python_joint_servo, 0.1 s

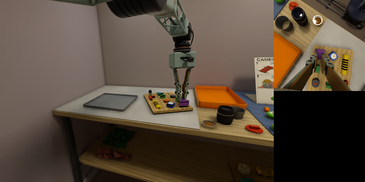R joints 11 77 26 -4 82 144, 1089 -230 67, -9 -4 -99, -43 90 0, 14. Torso joints 144. Base. Camera 323 -232 327, 91 31 -29, 32 -95 -4
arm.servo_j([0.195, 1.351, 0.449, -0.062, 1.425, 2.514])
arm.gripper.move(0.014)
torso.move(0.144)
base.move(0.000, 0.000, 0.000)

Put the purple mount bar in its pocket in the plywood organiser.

arm.servo_j([0.194, 1.346, 0.464, -0.064, 1.410, 2.516])
arm.gripper.move(0.009)
